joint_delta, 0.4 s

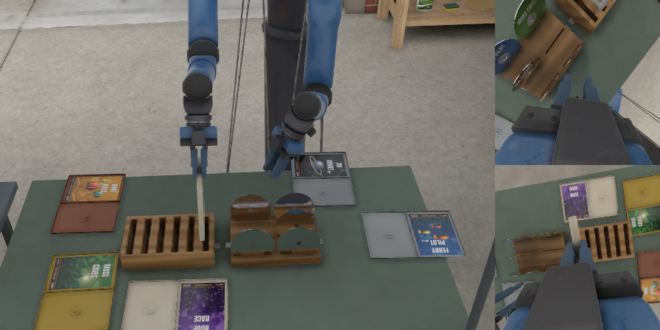R joints -29 52 59 -1 -81 -3, 721 135 280, 45 23 -86, 51 -86 4, 13. L joints 16 12 112 24 -110 -36, 527 252 187, 30 -32 -90, -54 -83 11, 27. Torso joints 703. Base. Camera 1757 843 1303, -68 -37 -63, -46 89 -2

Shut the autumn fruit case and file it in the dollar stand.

R506527446516502515487 B500500500
